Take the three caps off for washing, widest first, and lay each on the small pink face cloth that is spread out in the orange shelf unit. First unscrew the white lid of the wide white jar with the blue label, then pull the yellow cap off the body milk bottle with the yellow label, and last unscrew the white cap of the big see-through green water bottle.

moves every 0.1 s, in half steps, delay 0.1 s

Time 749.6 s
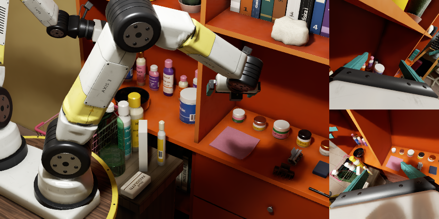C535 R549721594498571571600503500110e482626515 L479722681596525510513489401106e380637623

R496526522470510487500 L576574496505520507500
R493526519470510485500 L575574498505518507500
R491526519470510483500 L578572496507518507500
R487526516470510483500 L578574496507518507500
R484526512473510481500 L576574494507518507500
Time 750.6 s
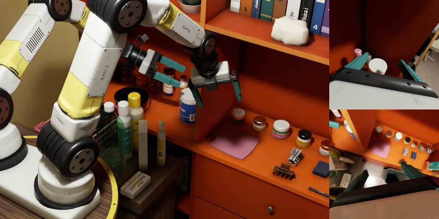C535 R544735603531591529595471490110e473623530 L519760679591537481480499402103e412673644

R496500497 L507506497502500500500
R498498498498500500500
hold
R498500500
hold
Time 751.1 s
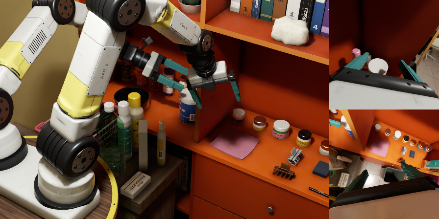C535 R543735603533591526594469489110e472623531 L521762679591537481480500402103e414676645

hold
L496496499
hold
L498496498
hold
hold
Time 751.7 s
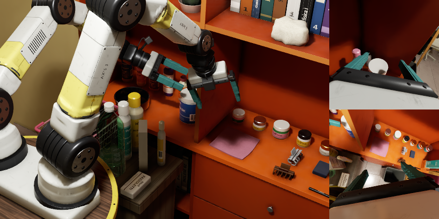C535 R543735603533591526595469489110e472623532 L521761679591537481480500402103e414676645

L504520501
L510542504
L514564504
L517572505
L518574503
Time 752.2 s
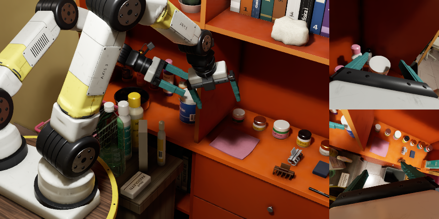C535 R543735603533591526594469489110e472623532 L523770679591537481479500402103e416683647

L518568503500500500500
L516558501
L514550498
L515542496
L513534496e521540495
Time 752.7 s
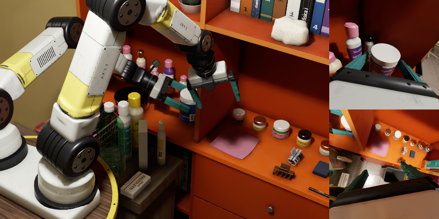C535 R543735603533591526594469489110e472623532 L528788680591537481479500402103e421701649

L507518497
hold
hold
L498498498500500500460
L498498498500500500460
L498498498500500500460
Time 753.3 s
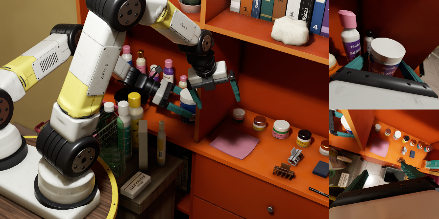C535 R543735603533591526595469489110e472623532 L530793680591537481479500402103e424705648

hold
L498498498500500500460
L498498498500500500490
L496494497500500500490
L492476497500500500490
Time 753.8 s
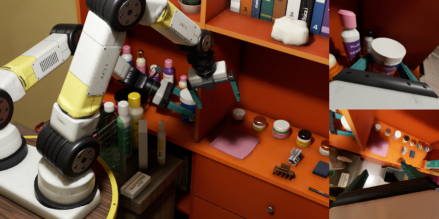C535 R543735603533591526595469489110e472623532 L530793680591537481479500402085e424705648

L489452494
L481426479500498498500
L473414457500496498500
L467410442
L466416432500500500500
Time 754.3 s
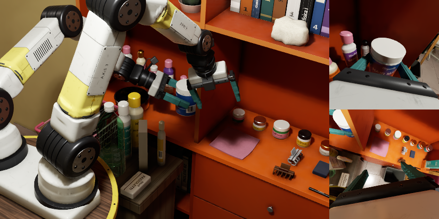C535 R543735603533591526595469489110e472623532 L524775672591537484482500402085e416683647

L466424424e472412473
L467432416e475420470
R497500495498500502500 L471444406e477432470
R493504493495500505500 L476458401e484444471
R491506491493500507500 L493472395e503462472
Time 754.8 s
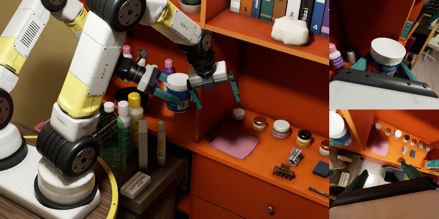C535 R543736602531592524595471490110e472623532 L516760649591538484482500402085e409661638

R490508488492500509500 L513484393e520478475
R488512486490498511500 L535500396498504500500e540498478
R488516484488498514497 L550512405
R488518486487498516500 L561524411500504500500
R490522488487498516496 L562532417
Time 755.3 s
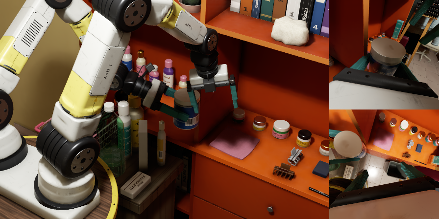C535 R540740599520597515598481493107e476625535 L527761622591538481480500402085e420660631

R491528492488498514500 L559538420500502498500
R492532497488498514500 L555546424
R496534499488500514500 L546550430
R498532500490500515500 L537548437
R498528502492498511500 L524538453
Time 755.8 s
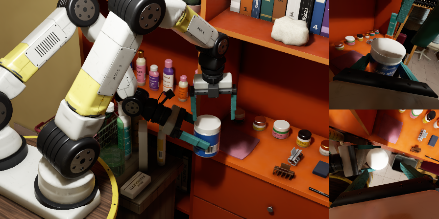C535 R539749598505600504600495496106e485630543 L541775602591538481479500402085e439671624

R498524502492498509500 L513526468
R498518502495500507500 L505510485
R498512502497500504500e522516512 L499502494
R498504500498500502500
hold
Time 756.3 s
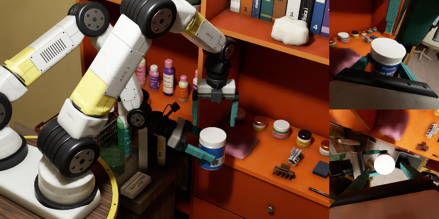C535 R540754599500600500600500497106e489634546 L543779598591538481479500402085e443675622

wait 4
R494498499
hold
R496496499
hold
hold
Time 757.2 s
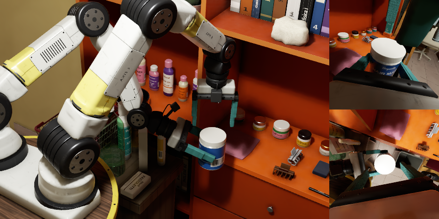C535 R539753599500600500600500497106e489634546 L543779598591538481479500402085e443675622

R498516500
R498534498500500500497
R498546498
R500546498
R498540500
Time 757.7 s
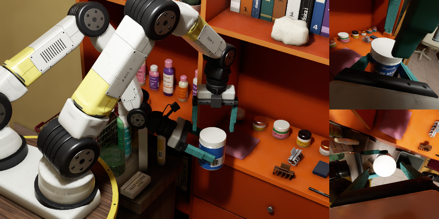C535 R540760598499600500600501497103e492637548 L543779598591538481479500402085e443675622

R498530500
R496516499
hold
hold
R498498500500500498460
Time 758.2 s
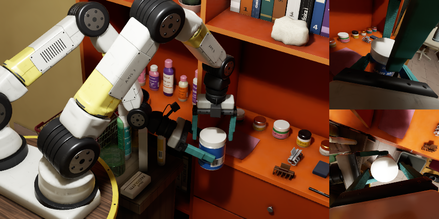C535 R540767598499600500600501497103e494639551 L543779598591538481479500402085e443675622

R498498500500500498460
R498498500500500500460
R498498500500500500460
R496498499500500500490
R496498499500500500490
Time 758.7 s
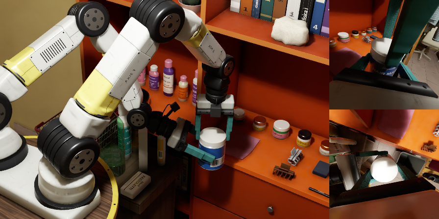C535 R540767598500600500600500497084e494639551 L543779598591537481479500402085e443675622

R496498499500496500490
R496498499500476500500
R496498497500450500500
R496498497500422500500
R496496499500404500500e526510478
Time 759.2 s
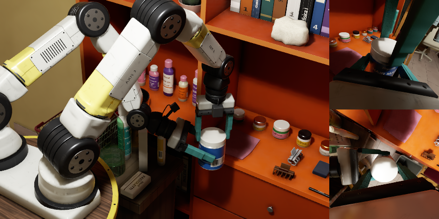C535 R540767598500600500595500530084e496639549 L543779598591537482480500402085e443675622

R496496499500400500500
R498498500500400500500
R496498499500400500500
R496498499500402500500
R496498499500402500500e526516478
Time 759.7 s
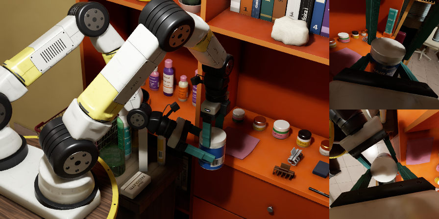C535 R540767598500600500540500592084e500641544 L543779598591537481479500402085e443675622

R498498500500400500500
R498498500500400500500
R496498499500400500500
R496498499500400500500
R496498499500402500500e526520478
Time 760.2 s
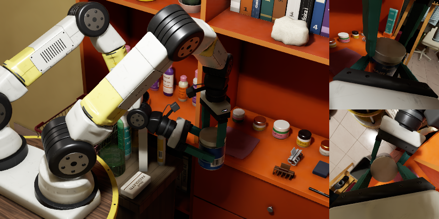C535 R540767598500600500449500586084e505644538 L543779598591537481479500402085e443675622

R498498500500402500500
R498498500500400500500
R496498499500400500500
R496498499500400500500
R496498499500402500500e528526478
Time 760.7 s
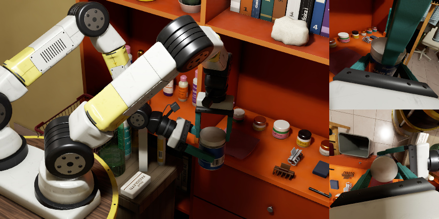C535 R540767598500600500400500510084e510648532 L543779598591537481479500402085e443675622

R496498499500402500500
R496498499500400500500
R496498499500400500500
R496498499500400500500e526532480
R496498499500400500500
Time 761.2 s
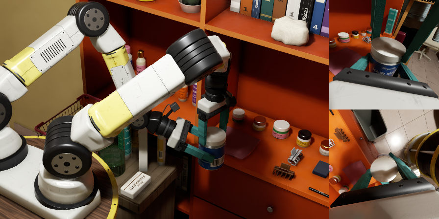C535 R540766598501600500441500419084e517655524 L543779598591537481479500402085e443675622

R496498499500402502500
R496498499500402502500
R496498499500410500500e523532483
R496496499502426500500
R496490499500458500500
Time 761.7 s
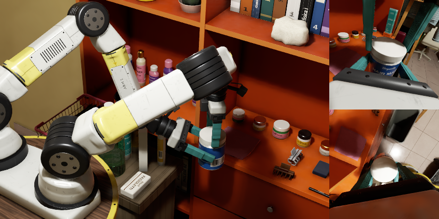C535 R540766598500600500522500402084e522662519 L543779598591537481479500402085e443675622

R496482499500486500500
R498480500
R498482500
R498488500
hold
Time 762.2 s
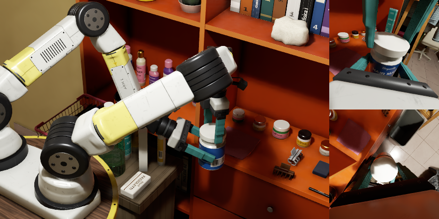C535 R540762598500600500528500404084e521660518 L543779598591537481479500402085e443675622

hold
hold
R498478500
R500454500500504500500 L495494503
R509430497500512500500 L489484518
R520424499500520500500 L482474536500502500500
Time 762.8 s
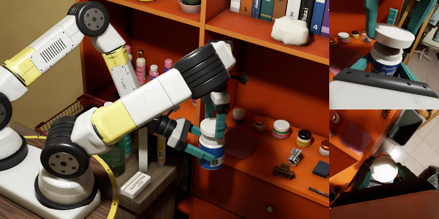C535 R541754598500600501524500403084e518656518 L543778599591537481479500402085e442674623

R534450503500526500500 L471464556500504500500
R541488511500532500500e515518521 L460456571500506500500
R535538522500532500500 L449452575500506500500
R521576532500528500500 L440448573500506498500
R512590540500524498500 L430448570
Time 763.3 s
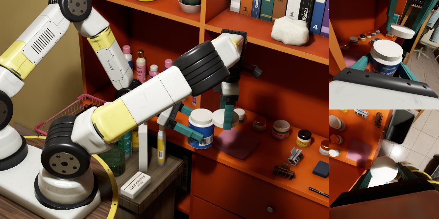C535 R550753602499600500499500400084e520658521 L533768615589538477475500403085e429667630

R508588548500520498500 L428450569
R507582558500520498500e528566565 L435458575
R506576566500520498500 L446470584
R509570572502520498500 L462486595498498498500
R512562579502520498500 L481502602
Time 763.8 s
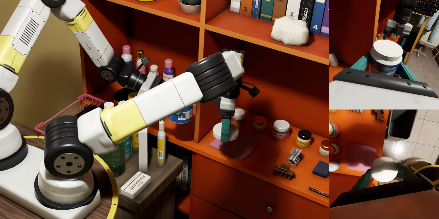C535 R553776617499600500479500402084e527674537 L517759637589538476474500403085e411659636

R513556581500520498500 L502520602500496498500
R514548577500520498500 L516532600
R510540562500518498500 L526544591500496500500
R509536546500514498500 L529552586500494500500
R506532527500508498500 L530560576
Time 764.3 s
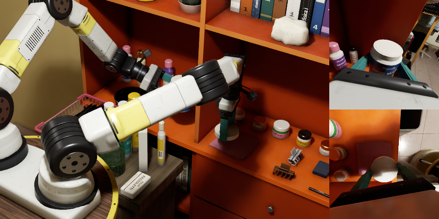C535 R557790637499600500462499407084e527690558 L521768664590538478476499403085e412672644

R504532513 L527566569502496498500
R503532509e502538514 L524564554502496498500
R501532504 L520558540
R502530502 L514548525
R501526504 L508538511
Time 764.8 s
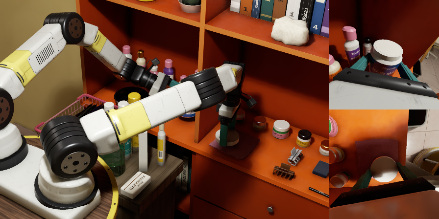C535 R558800640500600500460500408084e526699564 L527785679591538480479500402085e420696649

R498516502 L504530503
L502526498
L500514498
hold
hold
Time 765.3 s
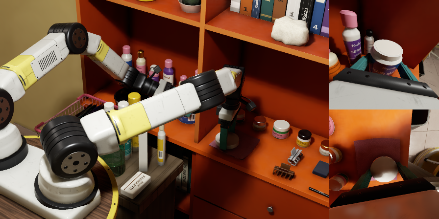C535 R558803641500600500460500408084e526702565 L529793680591537481479500402085e422705649

R498498500502500500516 L498498498500500500517
hold
R498498498
hold
hold
L496500499
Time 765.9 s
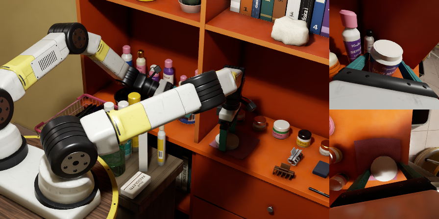C535 R558803641500600501460500408100e526702565 L529793680591537481479500402103e422705649

R498486498 L492488501
R498464498500502500500 L486468502
R489444494502508498496 L479446503
R474436486509518497500 L473432502e488442496
R461436476514528498491 L470420499500502500500
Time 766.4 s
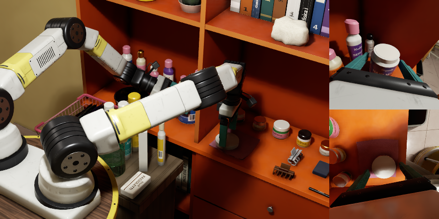C535 R558796640500600501458501409100e526696563 L527787681591537481479500402102e419699649

R449442465516532501500e503422434 L466410495500506500500
R435448461514534500495e494422436 L454420484500516500494
R425452462514536502500 L441442466500528500500
R416456468514536504495 L432460455498536500489
R409458473513536506500 L429468452498538500500
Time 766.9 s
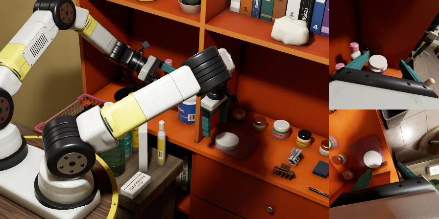C535 R543781632504599514433513427086e525672545 L516766677588538471469501405102e413681647

R403458484513534508494 L427470452500540500495
R399458498513534510500 L427472452500540502500
R398460516513534510495 L428476454500538502495
R400460530513532510500e456458523 L430480456500538502500
R400462541512528512497 L431486461502540502495
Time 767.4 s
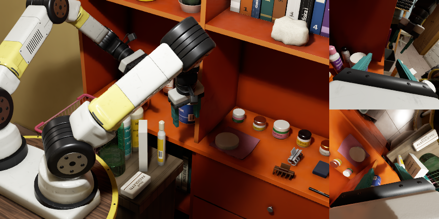C535 R517770630505597525412516455070e511651542 L496759665573538443438500421081e409676647

R401464547512528512500 L432492467502540502500
R403464549512528512500 L437500474502540502500
R405464551512526514500 L442508484502538502500
R409464548512526514500e462484532 L452522496502538502500
R416466545510524514500e463486530 L462538510502534500500
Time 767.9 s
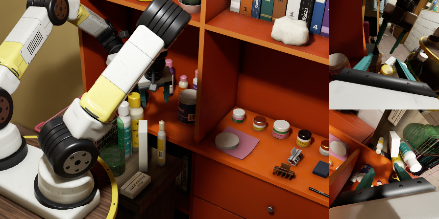C535 R489760645502593536402508485067e495640552 L478758658545541421413499451076e410683649

R429472537508518511500e467488527 L475544514502528500500
R447480528507514509500 L486542512500520500500
R469486515505508507500 L493528505500512500500
L498512500
R496498499 L500502498
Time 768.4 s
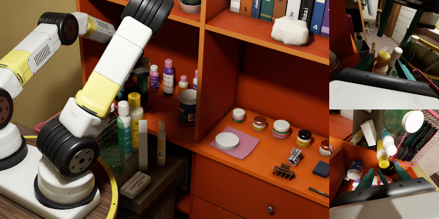C535 R474754653500591542400500499067e489638556 L473767661529542414405499468076e415698652

R498500498
hold
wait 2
R501500496 L501498496
hold
hold
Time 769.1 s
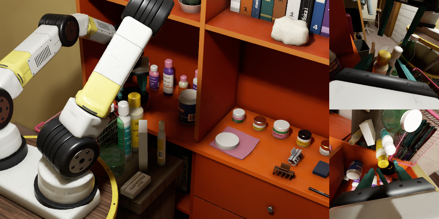C535 R474754653499591542400500498067e489638556 L473768661529542414405500468076e415699652

R500498498
hold
L501502496500502500500
L501518492
L502536488500504500500
L501552484500506498500
R498502500 L501562480500506498500
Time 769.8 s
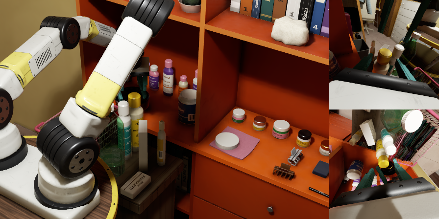C535 R475754653499591542400500498067e489638556 L474772660527542413405499470076e416702652

R497514504 L503560480500504500500
R498528510500500500497 L503550482
R499542516 L503540484502502500500
R499550518 L500532488
R497546518 L499518492
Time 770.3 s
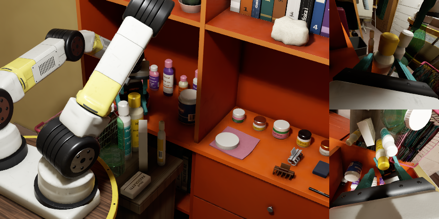C535 R474760655499591542400500498067e489641561 L475787656524542412404500474076e419712651

R497540516
R498532512
R498524510
R499514504
hold
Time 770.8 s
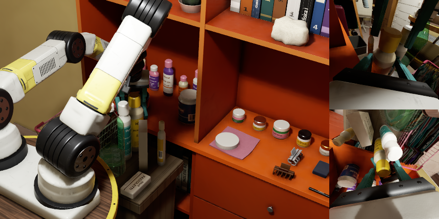C535 R474771660499591542400500498064e488646571 L475789655524542413403500474076e419713651

hold
R498498498500500498460 L500498498500500500460
R498498498500500500460 L500498498500500500460
R498498498502500500460 L499498496500500500460
R500500498502500500460e508508503 L499498496500500500460
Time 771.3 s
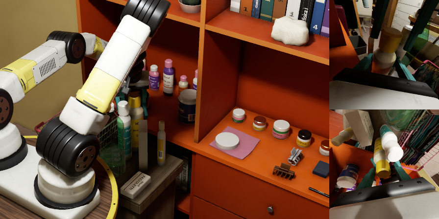C535 R474772660499591542400500499051e487646571 L475789655524542412403500474064e419714651

R500498498500500500460e510508504 L496498497500500500490
R500498498500502500490e508508503 L498498498500500500490
R498498498500500500490 L498498498500500500490
R500494498500500500490
R500488498
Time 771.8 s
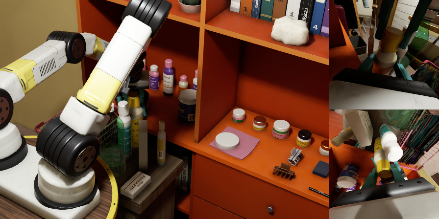C535 R474771660499591542400500499043e489646570 L475789655524542412404500474063e419714651

R498478498
R498470498
R498466498
R498468498
R498480500
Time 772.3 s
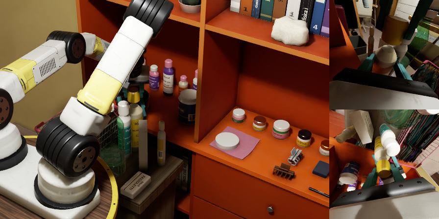C535 R474764660499591542400500499043e489644566 L475789655524542412403500474063e419714651

hold
hold
R498498498
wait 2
L496498497
hold
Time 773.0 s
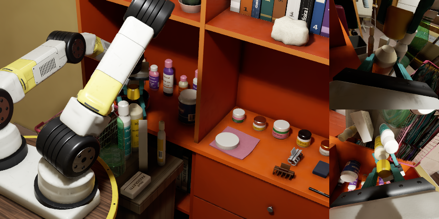C535 R474763660499591542400500499043e490643565 L475789655524542413403500474063e419714651

hold
hold
R520500489500506500500 L499498496500500500514
R542502476500510500500
R562506466498516500500
R578508458498520500500
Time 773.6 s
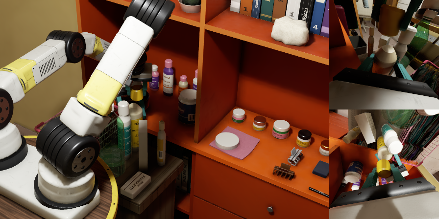C535 R480763657501591542400500504043e491642562 L475789655524542413404500474063e419713651

R587508453498524500500
R593508448498526500500e523500469
R593510448500526500500
R594512446500524500500 L498494500
R591514450498526500500 L495476505
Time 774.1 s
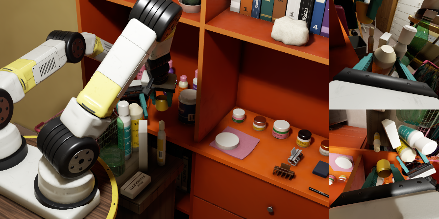C535 R502766645510591540403500525043e494641555 L475789655524542412404500474077e419713651

R595514451498526500500 L494454511
R596516455498528500500 L493428515
R596518461498528500500 L490414513502498500507
R585516475500524498500e528524501 L479432495508490501500e483398491
R575514486500522498500 L468458475514484504500
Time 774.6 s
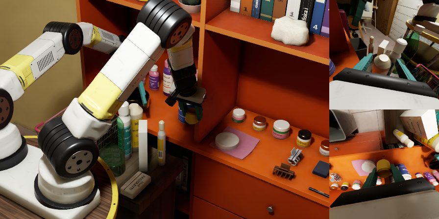C535 R531771632519592534413500550043e501644550 L473773658525544414404500472077e416696651

R574514494500522498500 L461470463515480505514
R586518506501524496500 L450482456512472502500
R595522515503526496500 L441494452508466499506
R597524524503528496500 L437502461502464498500
R597526528503530496500 L437504474499464496506
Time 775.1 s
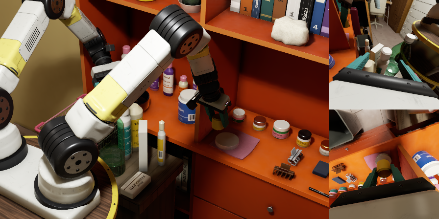C535 R554777633528591529427500568043e509655556 L460768647545552427414502449097e401666644

R590532533503530496500 L441508478497464493500
R582534533503528496500 L448510473495464491505
R564536529500522498500 L459514467493464491500
R545536521500518498500e519564531 L468518462493464493500
R526534514502512498500e512550524 L476518460493464493500
